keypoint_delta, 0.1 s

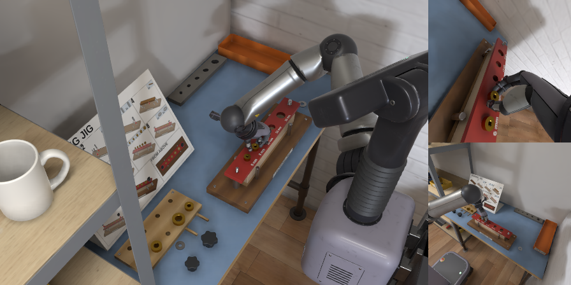R 122 1007 902, 0 100 0, 79 0 61, 21, tips 13 22 105, 20 55 106, 6 55 105, -8 35 48. Base. Camera 1113, 0 74 67, 100 0 0

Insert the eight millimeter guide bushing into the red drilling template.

R491477493496500498504500502t500499500i500502500m500501500r500500500
